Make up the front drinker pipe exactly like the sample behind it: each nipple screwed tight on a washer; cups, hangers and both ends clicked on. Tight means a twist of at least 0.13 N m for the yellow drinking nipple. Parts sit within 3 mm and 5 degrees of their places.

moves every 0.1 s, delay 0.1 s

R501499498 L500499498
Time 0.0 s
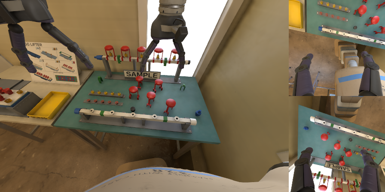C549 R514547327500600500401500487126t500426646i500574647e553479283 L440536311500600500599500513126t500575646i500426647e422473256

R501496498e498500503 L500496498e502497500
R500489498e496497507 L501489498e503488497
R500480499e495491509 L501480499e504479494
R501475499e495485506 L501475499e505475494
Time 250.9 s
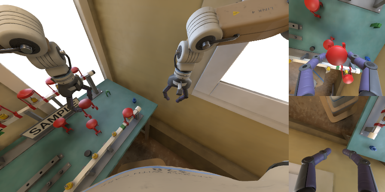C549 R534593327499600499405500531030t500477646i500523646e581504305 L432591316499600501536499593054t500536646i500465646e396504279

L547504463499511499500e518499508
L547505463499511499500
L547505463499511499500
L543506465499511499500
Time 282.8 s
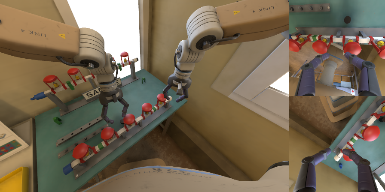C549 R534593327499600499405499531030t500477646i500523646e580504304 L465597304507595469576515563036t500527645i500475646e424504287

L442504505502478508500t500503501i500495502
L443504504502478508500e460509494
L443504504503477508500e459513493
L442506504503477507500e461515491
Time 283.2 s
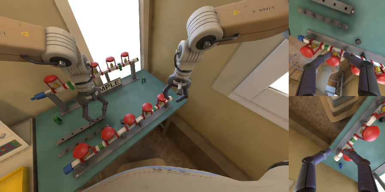C549 R534593327499600499405500531030t500477646i500523646e581504304 L440599308506597474547520586033t500526646i500476646e403506284

L442508504503477507500e464515489
L444509504503477506500
L445511504503477506500
L445514504503477506500
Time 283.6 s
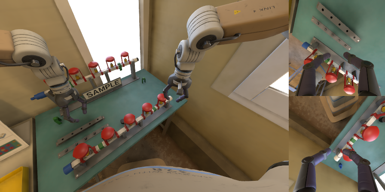C549 R534593327499600499405500531030t500477646i500523646e581504304 L419602310505598480518519597034t500526646i500475647e391510280

L447516505504478506500
L448516505505478505500e478520490
L446517504505477504500
L446517504504476504500
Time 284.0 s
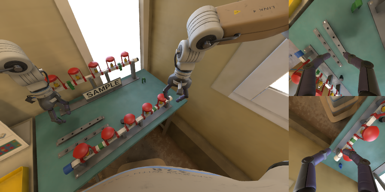C549 R534593327499600499405500531030t500477646i500523646e581504304 L393610313504599487480513597034t500526646i500475647e378518273

L447518505504477504500e487521493
L451517506504479503500e491522497
L457515507504482503500e496521501
L468513511503489502500e504522510
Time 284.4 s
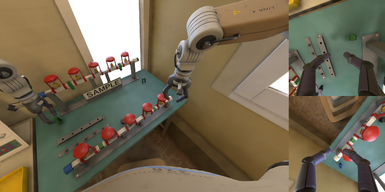C549 R534593327499600500405500531030t500477646i500523646e581504304 L372618316504600493450508586034t500526646i500475647e374527271

L479512513502495501500e512520517
L489508512
L494505509501500501500
L498502505
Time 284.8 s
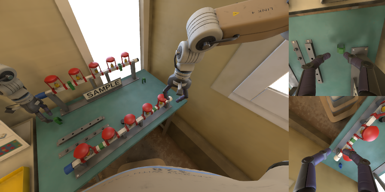C549 R534594327500600500405500531030t500477646i500523646e581505304 L363624322503600495444506583034t500526646i500475647e378533276

L500500502
hold
hold
hold
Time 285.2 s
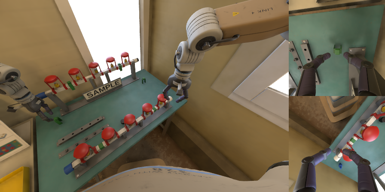C549 R534593327500600499405500531030t500477646i500523646e581504305 L362625323503600496444505583034t500526646i500475647e379534277

hold
hold
L503498498
L504498497
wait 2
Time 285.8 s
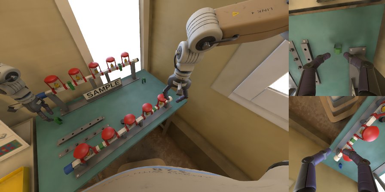C549 R534593327500600499405500531030t500477646i500523646e581504305 L363624323503600496444505583034t500526646i500475647e379534277

Li500501500
L503501498501502501500t500499500i500503500
L503505498503504502500t500495499i500508498
L503510498503504502500t500499500i500502500e495509495
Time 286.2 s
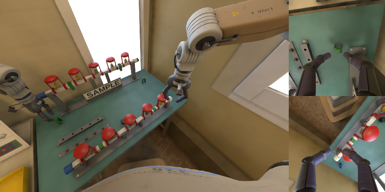C549 R534593327500600499405500531030t500477646i500523646e581504304 L363626323501600498446503584030t500525646i500478646e377534275

L502513499503502502500t500496499i500506498e497513498
L502511499501501501500t500500501i500500501
L502505499t500496500i500505499
Lt500500501i500500501
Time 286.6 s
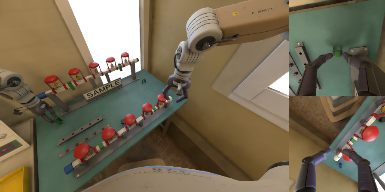C549 R534594327500600499405500531030t500477646i500523646e581505305 L363631323500600500448500585024t500522646i500481646e376538275

Li500497501
hold
hold
Lt500495500i500505500
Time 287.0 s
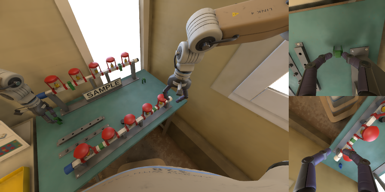C549 R534594327500600499405500531030t500477646i500523646e581505305 L363631323500600500448500585026t500522646i500479647e376538274

Li500505500
Lt500495500i500505500
Lt500495500i500505500
Lt500495500i500505500
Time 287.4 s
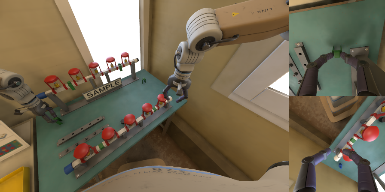C549 R534594327500600499405500531030t500477646i500523646e581505305 L363631323500600500448500585016t500517646i500484647e376538274

Lt500497500i500502500
Lt500495498i500508497
L501497499t500491496i500516493
L502490498t500487494i500521490
L504480498
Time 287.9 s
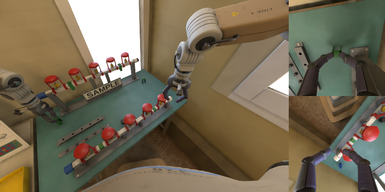C549 R534594327500600499405500531030t500477646i500523646e581505305 L363631323500600500448500585013t500514646i500485647e376538275

L509471497t500487494i500520491
L514466495
L521460493
L526456492e498473491
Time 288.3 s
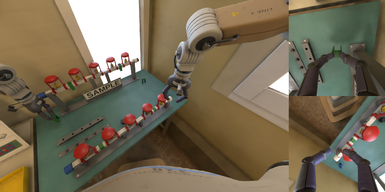C549 R534594327500600499405500531030t500477646i500523646e581505305 L367619322500600500448500585010t500513646i500486646e373529270

L527457493e502472494
L522466493e505476497
L514477495e506483501
L508487497e506489502
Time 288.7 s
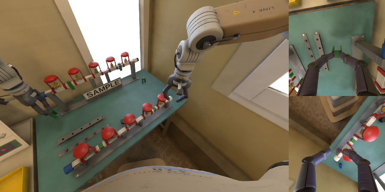C549 R534593327499600499405500531030t500477646i500523646e581504304 L376603320500600500448499586010t500513646i500486646e373518267

L504494498
hold
hold
L501499499
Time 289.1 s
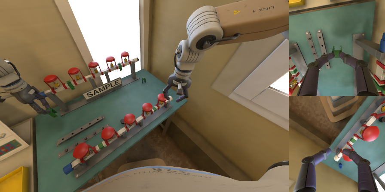C549 R534593327500600499405500531030t500477646i500523646e581504304 L377601319500600500448500585010t500513646i500486646e374516267

B500500501
B501497508
B504492520
B508487535
B511482549
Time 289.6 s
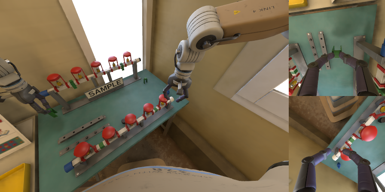C549 R535592327500600500405500531030t500477646i500523646e582504303 L377601320500600500448500585010t500513646i500486646e374516269

B512479560
B514476568
B516473574
B517472577
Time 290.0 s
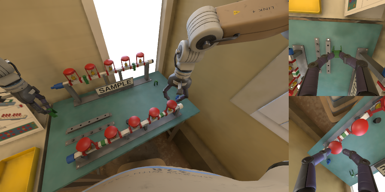C549 R534593327500600499405500531030t500477646i500523646e582504301 L377601319500600500448500585010t500513646i500486646e374516270

B516473574
B515475569
B514477563
B511482551
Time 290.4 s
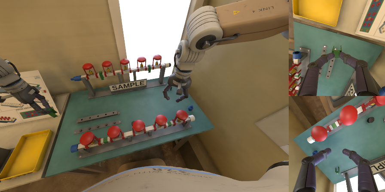C549 R534593327500600499405500531030t500477646i500523646e581504304 L377601319500600500448500585010t500513646i500486646e373516267

B508486539
B505492524
hold
hold
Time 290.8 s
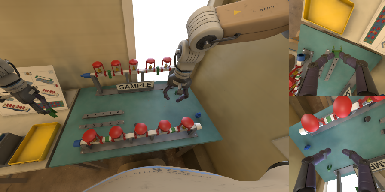C549 R534593327499600499405500531030t500477646i500523646e581504304 L377601319500600500448500585010t500513646i500486646e373516267

hold
hold
hold
L512498497500501500500
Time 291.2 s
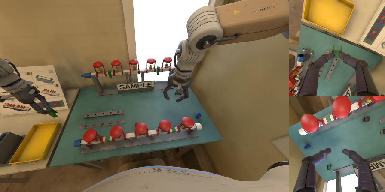C549 R534593327500600500405500531030t500477646i500523646e581504304 L377601319500600500448500585010t500513646i500486646e374516267

L523498494500503500500
L537497491500505500500
L547497490500507500500e508491505
L554497489500508500500e512488508
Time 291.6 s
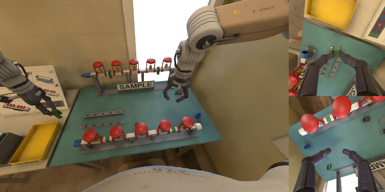C549 R534593327500600499405500531030t500477646i500523646e581504304 L388600317500600500452500588010t500513646i500486646e374516267

L555497488500508500500e514491511
L555497487500508499500e516495514
L555497487500508499500
L555497488500507499500
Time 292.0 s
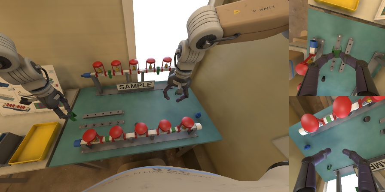C549 R534592327500600499405500531030t500477646i500523646e581504304 L410600312499600500463499593010t500513646i500486646e379512271

L554497488499507499500
L554497488499508499500
L554498488500508499500
L553498486500508499500
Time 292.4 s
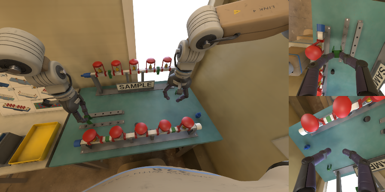C549 R534592327500600499405500531030t500477646i500523646e581504304 L432599307499600500473500596010t500513646i500486646e389510279

L550498481500508500500e535494516
L536499470500507500500
L521501462500507499500
L509508469499505499500
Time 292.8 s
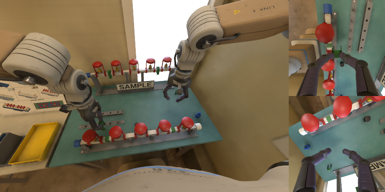C549 R534593327499600499405500531030t500477646i500523646e580504304 L450599295499600501485499599010t500513646i500486646e402508285

L503513483499503499500
L500512493
L499507497
hold
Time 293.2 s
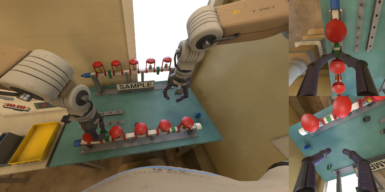C549 R534593327499600499405500531030t500477646i500523646e581504304 L451604291500600500488500599010t500513646i500486646e403511286

hold
hold
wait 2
L499499500
L498499500
